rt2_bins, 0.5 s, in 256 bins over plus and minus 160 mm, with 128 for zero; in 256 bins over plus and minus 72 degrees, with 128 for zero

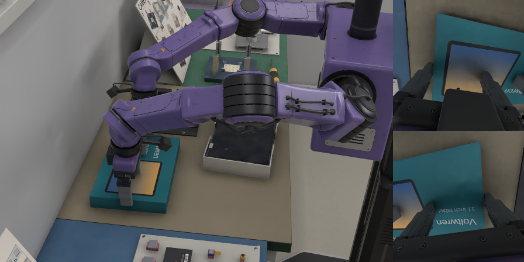R 562 113 43, -2 15 -99, 13 -98 -15, 94. L 538 298 45, 2 -16 -99, 13 -98 16, 94. Base. Camera 163 1315 919, 17 -81 -55, -97 -23 3

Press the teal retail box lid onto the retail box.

0 128 132 147 128 128 128 1 129 124 147 128 128 128 0 128 128 128
